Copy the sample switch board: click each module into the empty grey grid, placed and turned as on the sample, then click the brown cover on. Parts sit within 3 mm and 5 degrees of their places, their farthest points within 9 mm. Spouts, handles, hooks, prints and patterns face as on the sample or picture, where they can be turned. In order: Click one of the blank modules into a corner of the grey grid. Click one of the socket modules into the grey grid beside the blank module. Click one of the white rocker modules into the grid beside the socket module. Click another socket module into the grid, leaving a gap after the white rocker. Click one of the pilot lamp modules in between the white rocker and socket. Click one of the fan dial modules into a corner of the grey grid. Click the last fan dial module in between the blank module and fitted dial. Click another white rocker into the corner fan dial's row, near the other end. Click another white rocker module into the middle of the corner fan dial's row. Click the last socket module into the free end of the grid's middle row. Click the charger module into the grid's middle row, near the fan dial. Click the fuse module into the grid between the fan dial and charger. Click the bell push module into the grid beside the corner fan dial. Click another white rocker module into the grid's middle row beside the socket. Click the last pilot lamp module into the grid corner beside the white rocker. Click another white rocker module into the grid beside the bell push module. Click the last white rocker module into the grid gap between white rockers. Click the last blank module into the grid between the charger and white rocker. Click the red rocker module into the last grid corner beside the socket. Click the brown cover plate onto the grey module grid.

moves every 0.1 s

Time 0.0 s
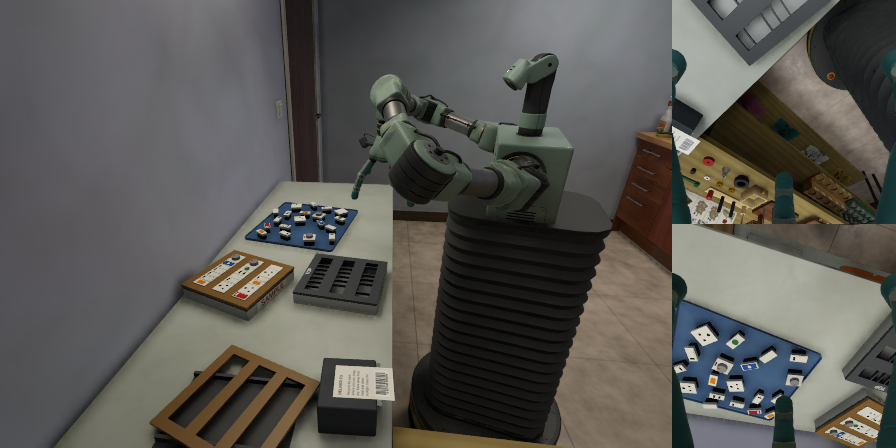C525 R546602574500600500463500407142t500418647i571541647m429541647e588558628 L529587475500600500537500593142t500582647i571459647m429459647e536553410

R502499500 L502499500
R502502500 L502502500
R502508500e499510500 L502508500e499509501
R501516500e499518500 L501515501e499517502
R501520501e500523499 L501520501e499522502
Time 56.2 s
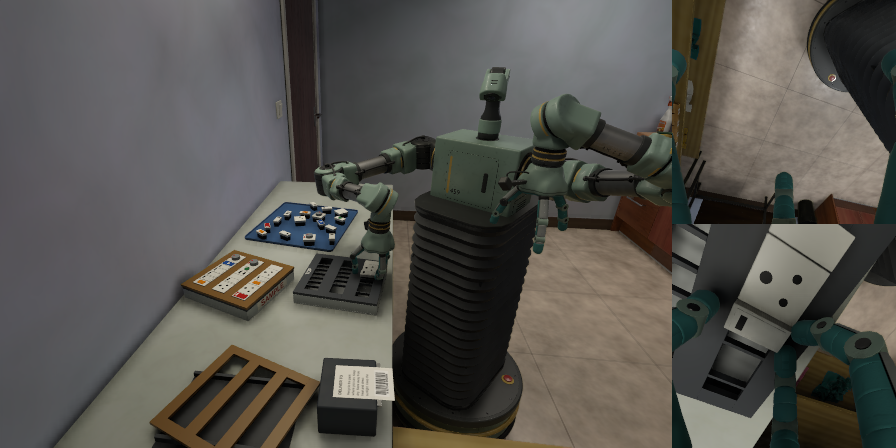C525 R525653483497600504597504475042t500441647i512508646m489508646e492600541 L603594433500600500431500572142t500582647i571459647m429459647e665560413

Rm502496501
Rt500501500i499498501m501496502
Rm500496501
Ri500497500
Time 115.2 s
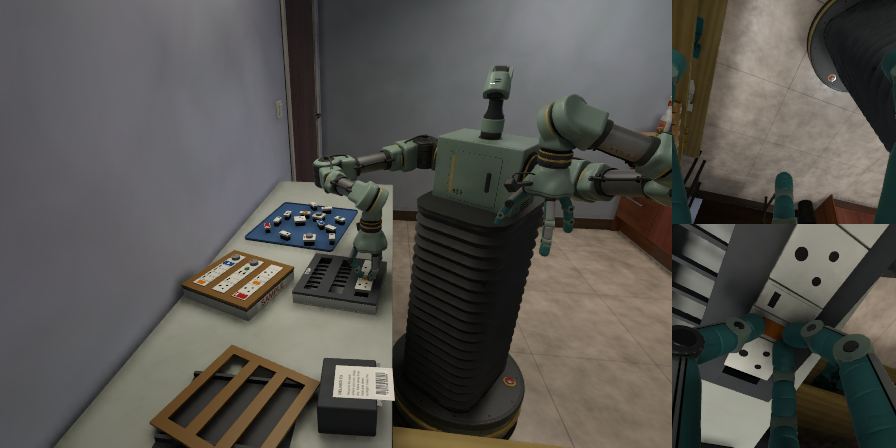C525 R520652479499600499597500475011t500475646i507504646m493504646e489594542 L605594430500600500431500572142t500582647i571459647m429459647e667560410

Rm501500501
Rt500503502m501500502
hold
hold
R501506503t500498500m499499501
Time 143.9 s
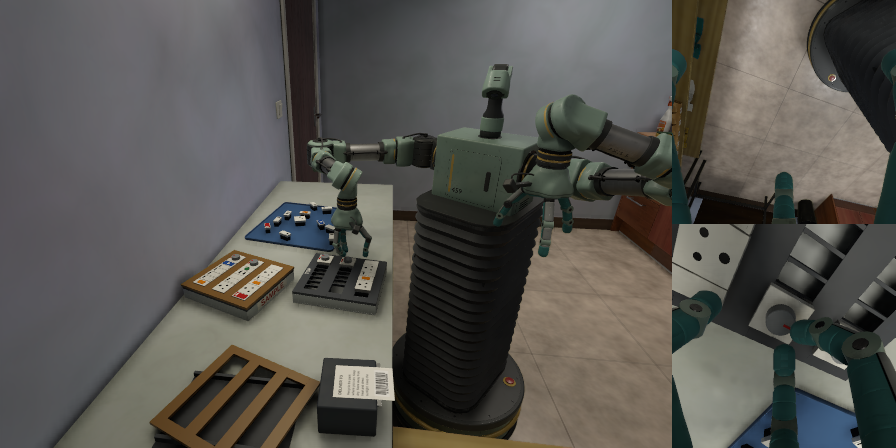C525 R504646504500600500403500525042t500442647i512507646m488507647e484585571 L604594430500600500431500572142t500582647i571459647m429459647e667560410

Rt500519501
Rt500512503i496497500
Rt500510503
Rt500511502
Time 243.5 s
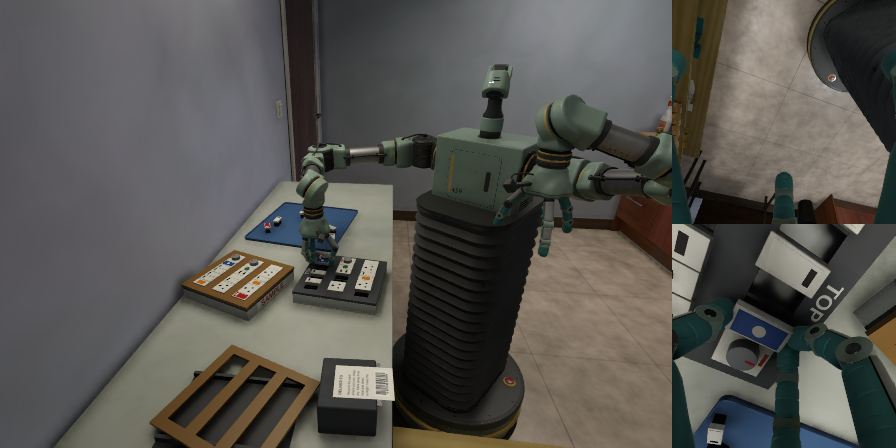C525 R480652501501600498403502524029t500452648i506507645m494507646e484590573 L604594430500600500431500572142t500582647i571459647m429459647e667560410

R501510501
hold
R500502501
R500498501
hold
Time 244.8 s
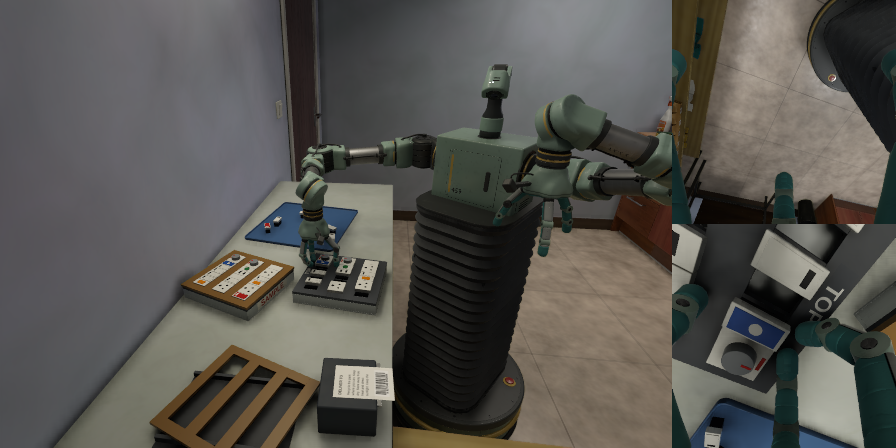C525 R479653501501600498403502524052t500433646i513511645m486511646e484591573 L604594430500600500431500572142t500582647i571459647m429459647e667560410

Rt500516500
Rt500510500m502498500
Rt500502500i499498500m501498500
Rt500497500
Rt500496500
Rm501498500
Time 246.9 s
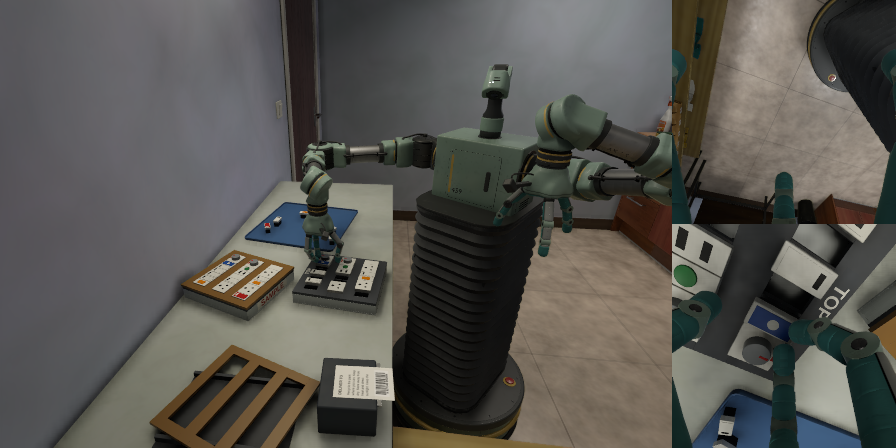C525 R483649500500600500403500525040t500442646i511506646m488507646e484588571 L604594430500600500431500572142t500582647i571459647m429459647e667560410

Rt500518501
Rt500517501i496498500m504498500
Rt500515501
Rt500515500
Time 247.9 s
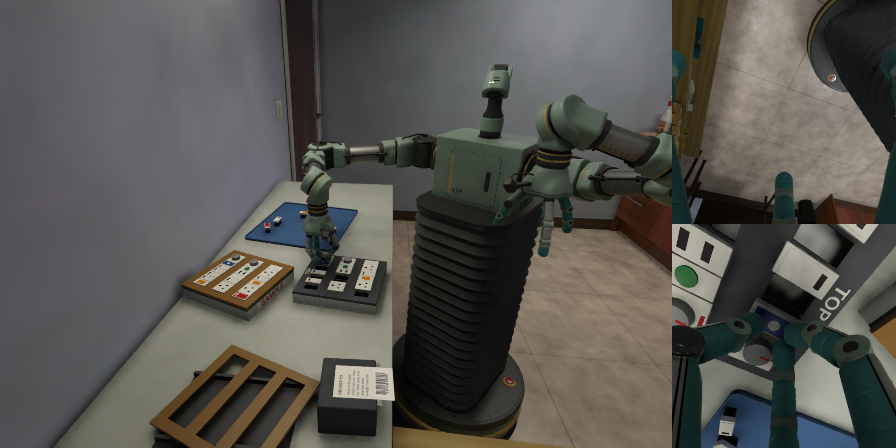C525 R483649500500600500403500525012t500475647i508504647m492504647e484588571 L604594430500600500431500572142t500582647i571459647m429459647e667560410

hold
R501503500
R501507500501501501500
R502512500
R502513500
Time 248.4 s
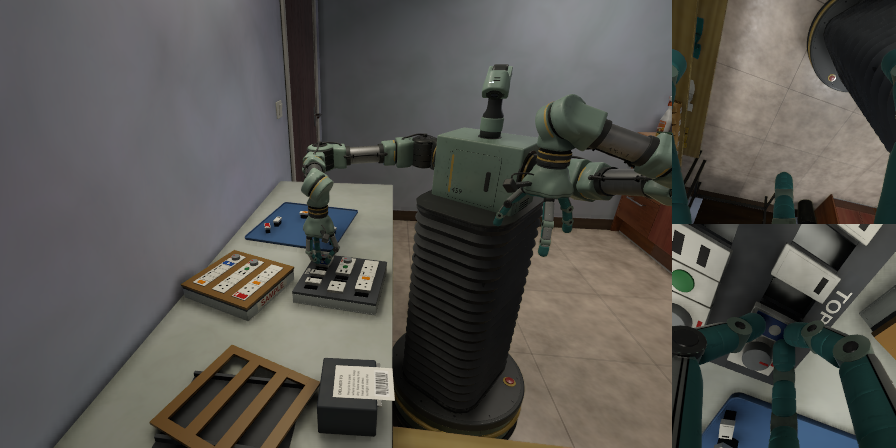C525 R483650500499600500403499525012t500476647i507504646m493504646e484588571 L604594430500600500431500572142t500582647i571459647m429459647e667560410

R502519501500500500500
R502524502i499499500m501499500
R501524502i499499501
Rt500498501i500498502m500498502
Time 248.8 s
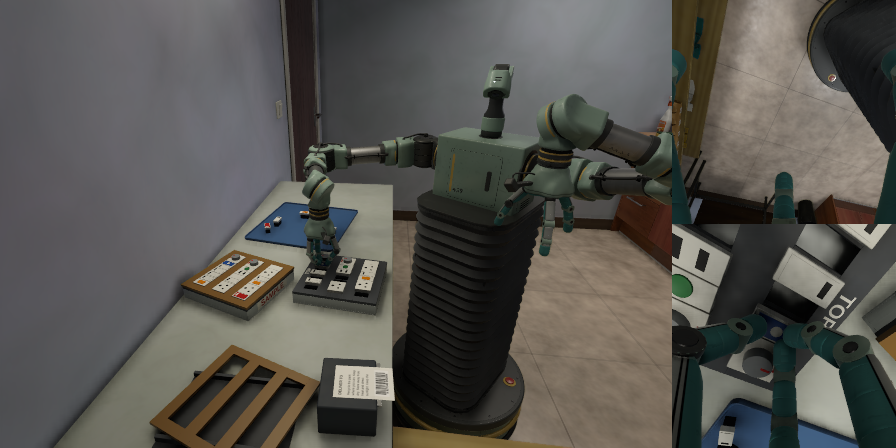C525 R483652500499600499403500525010t500477646i506504646m493504646e484590570 L605594430500600500431500572142t500582647i571459647m429459647e667560410

Rt500497501i499497501m501497501
R501520503
hold
hold
R502507502
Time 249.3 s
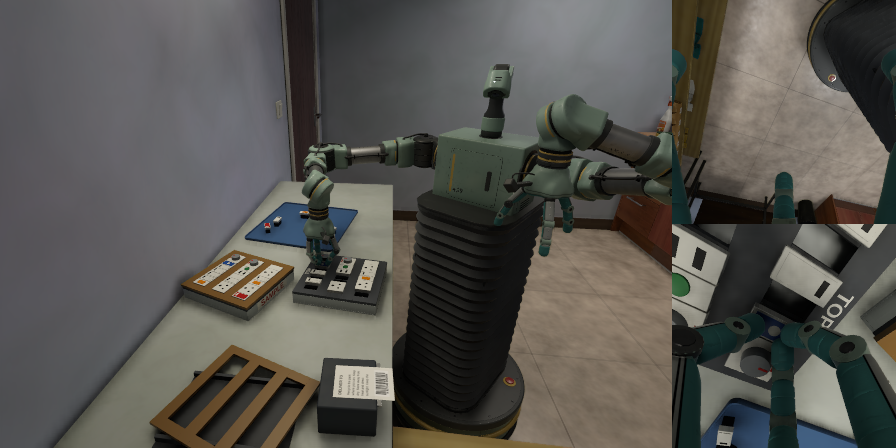C525 R483652500499600499403499525010t500475646i506502646m493502646e484590570 L605594430500600500431500572142t500582647i571459647m429459647e666560410

R502494504
R501480513501502499500
R500469526501504500500t500501500i502503500m499503500
R498467544500507500500t500501500i500503499m500502499
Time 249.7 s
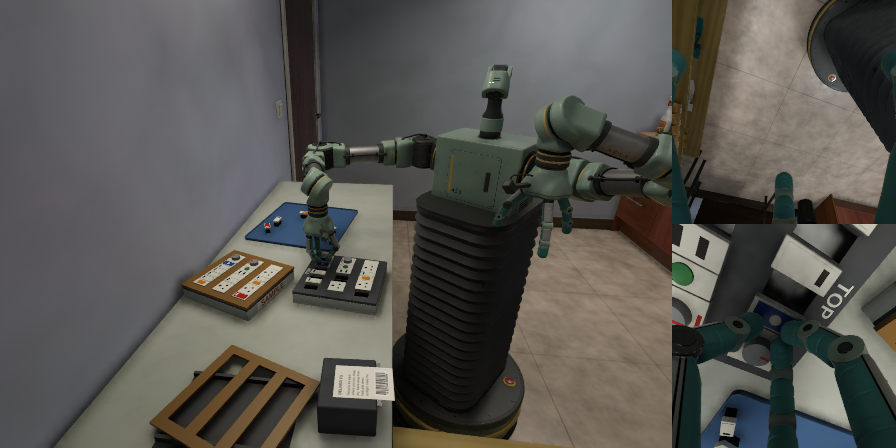C525 R482648502500600500404500526011t500474647i507502647m493502647e483587573 L604594429500600501430500572142t500582647i571459647m429459647e667560410

R498477558500509500500i500502499
R496489567500511500500
R494496570500512500500
R493498571500512500500
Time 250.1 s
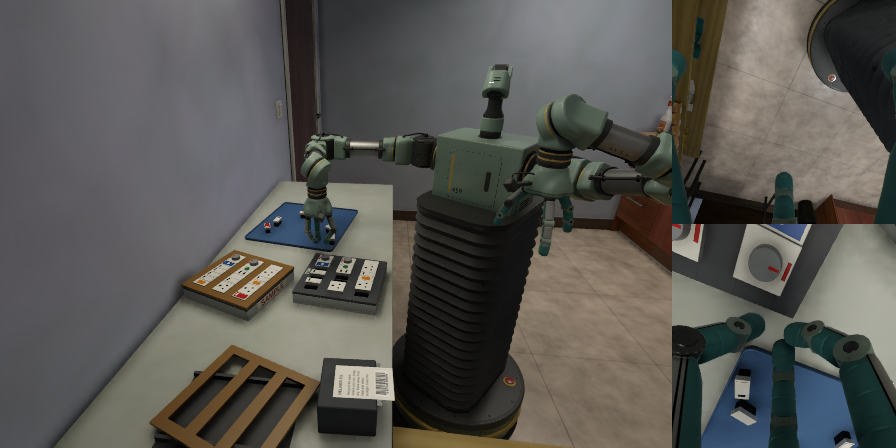C525 R481643522500600500407500537012t500475646i508504646m492504646e485584592 L605594430500600500431500572142t500582647i571459647m429459647e667560410

R494499571500512500500
R494499571500512500500
R495499572500512500500
R495498572501512500500
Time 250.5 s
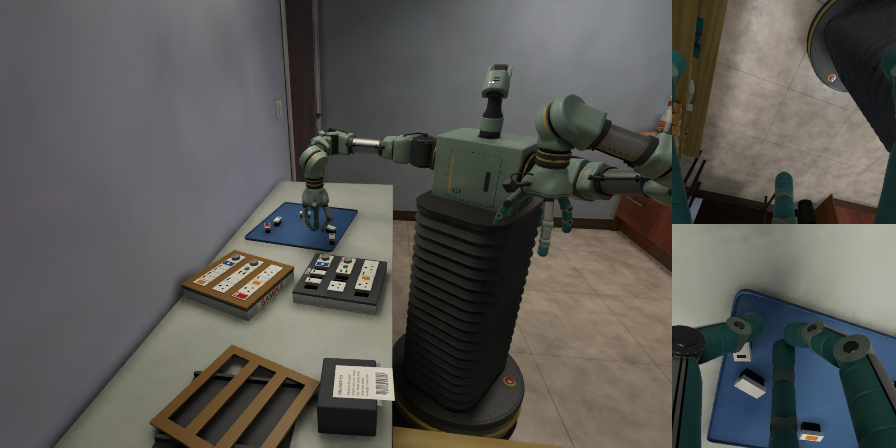C525 R478643544500600500413500549012t500475646i508504646m492504646e492585613 L604594430500600500431500572142t500582647i571459647m429459647e667560410

R495498571501511500500
R494499571501511500500
R495499571500512500500
R495499571500512500500
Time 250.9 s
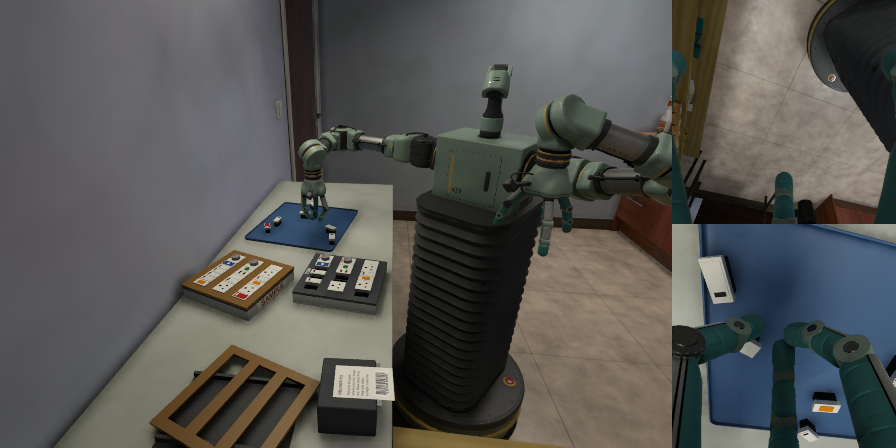C525 R475643567500600500420500559012t500475646i508504646m492504646e504585631 L604594430500600500431500572142t500582647i571459647m429459647e667560410

R495499571500512500500
R495499571501512500500
R495499571501512500500
R495498571501512500500
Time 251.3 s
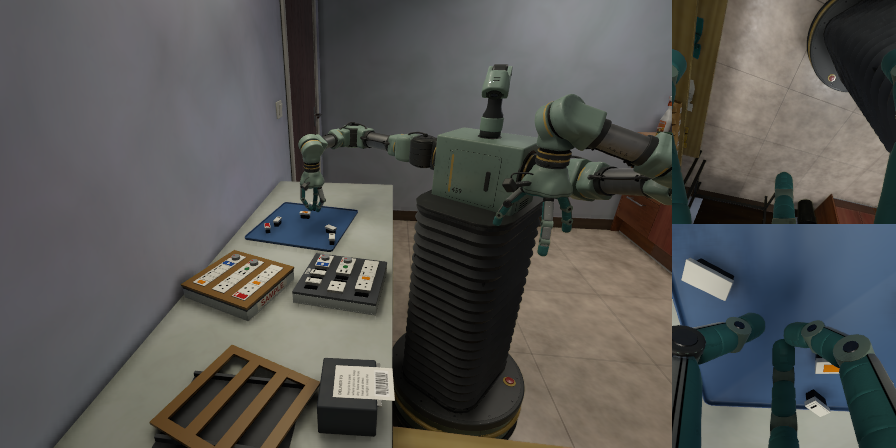C525 R473643589500600500428500570012t500475646i508504646m492504646e517585645 L604594430500600500431500572142t500582647i571459647m429459647e667560410

R495498571500511500500
R495498571500511500500e533499522
R495499572500511500500e530500518
R495499571501512500500e527501515
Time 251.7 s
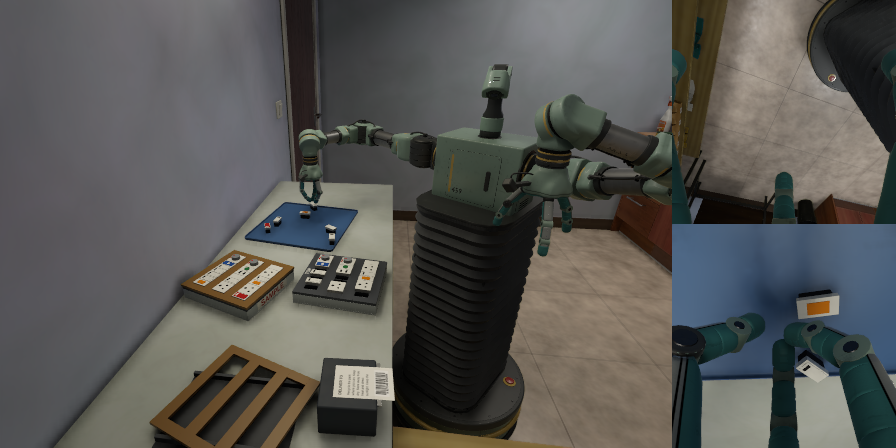C525 R471643612500600500438500578012t500475646i508504646m492504646e528585653 L604594430500600500431500572142t500582647i571459647m429459647e667560410

R495500571501512501500
R495505569501512501500
R495511564501511500500
R497518549501508500500
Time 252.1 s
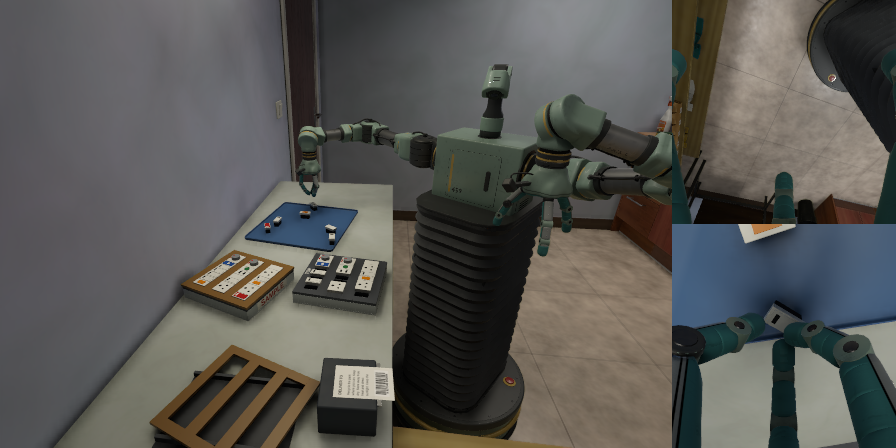C525 R468644634500600500448500586012t500475646i508504646m492504646e535584656 L604594430500600500431500572142t500582647i571459647m429459647e667560410

R499522532e503507502
R500517516
R501509506500501501500
hold
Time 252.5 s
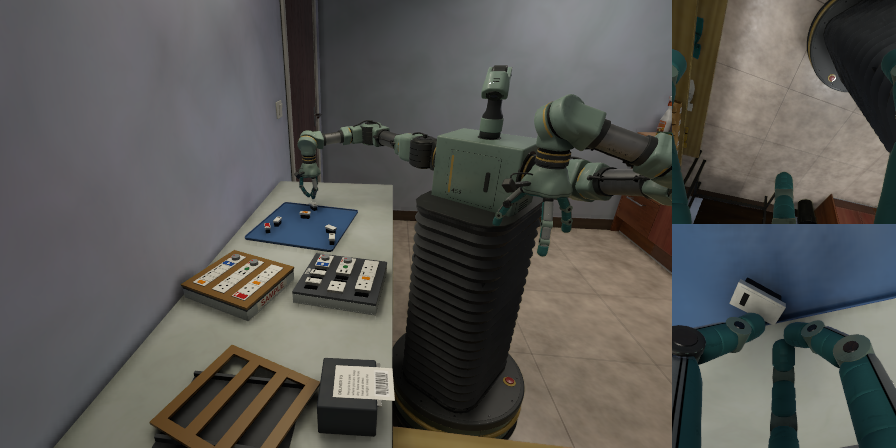C525 R467651642500600501452500588012t500475646i508504646m492504646e536586657 L604594430500600500430500572142t500582647i571459647m429459647e667560410

hold
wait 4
R501498499
hold
hold
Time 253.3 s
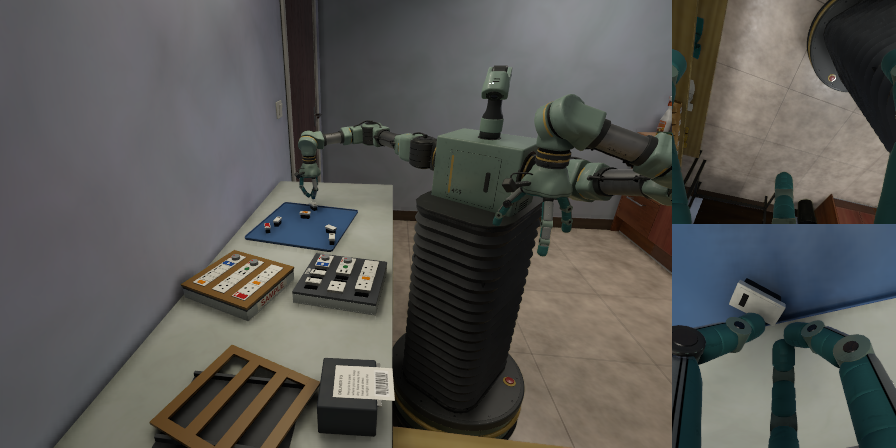C525 R467651642500600500452500588012t500475646i508504646m492504646e536586657 L604594430500600500431500572142t500582647i571459647m429459647e667560410

Rt500485501i503502500m497502500
Rt500480502
Rt500480502i502501500
Rt500481499
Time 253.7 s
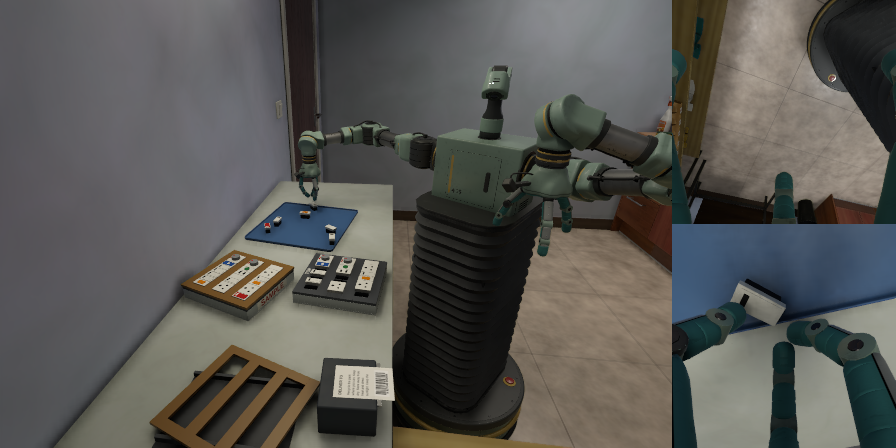C525 R467651642500600500452500588028t500457648i510506646m490506646e536586657 L604594430500600500431500572142t500582647i571459647m429459647e667560410

Rt500483498
hold
hold
hold
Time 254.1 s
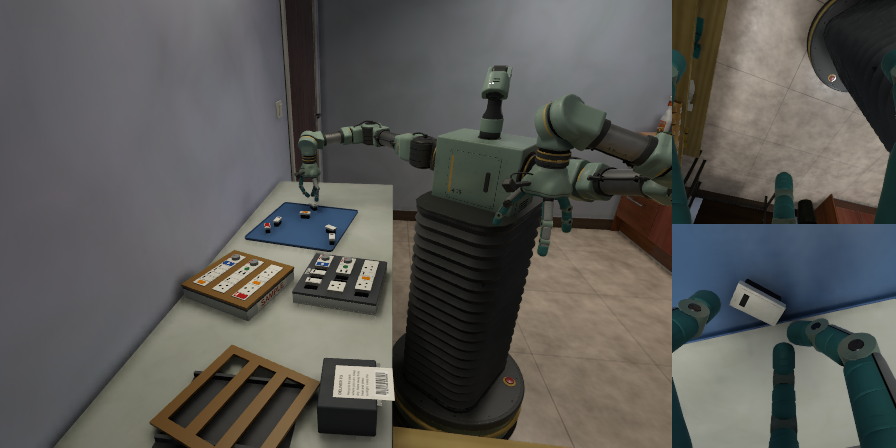C525 R467651642500600500452500588040t500440646i510506646m490506646e536586657 L604594430500600500431500572142t500582647i571459647m429459647e667560410

hold
R501508499
R501518499
R501524500
R501522500
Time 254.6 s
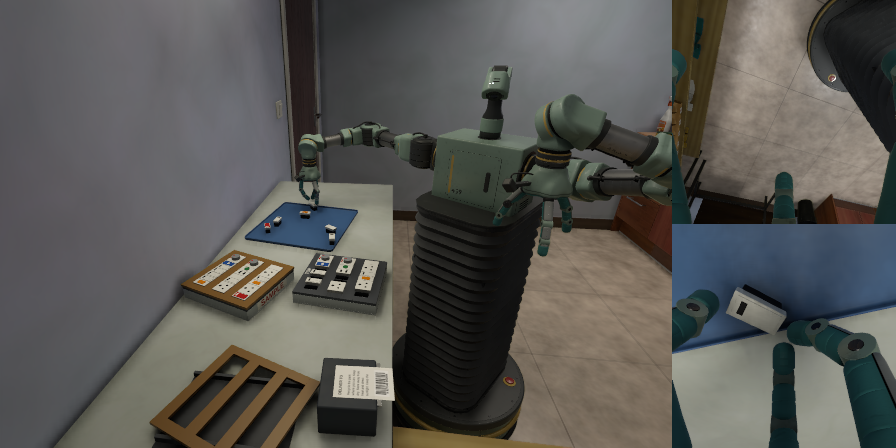C525 R467655642500600500452500588040t500440646i510506646m490506646e535587657 L604594430500600500431500572142t500582647i571459647m429459647e667560410

R502515500
R502507500
hold
hold
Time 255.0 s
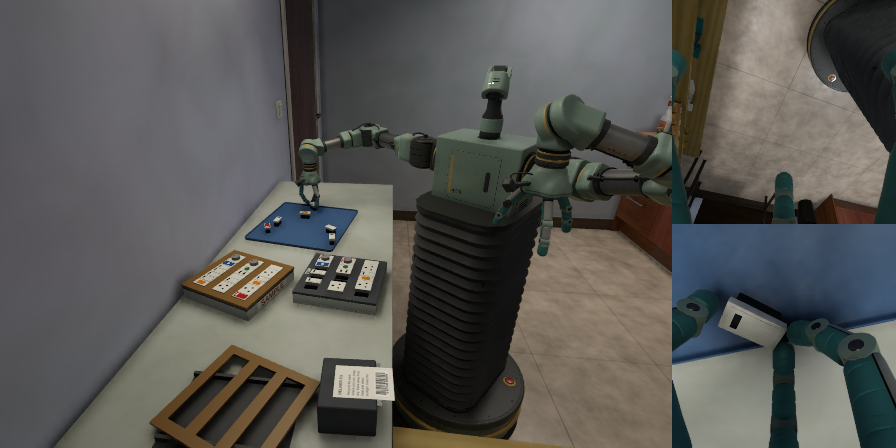C525 R467659642500600500452500588040t500440646i510506646m490506646e535588656 L604594430500600500431500572142t500582647i571459647m429459647e667560410

hold
Rt500521500i488493492m512493492
hold
Rt500520500i489494493
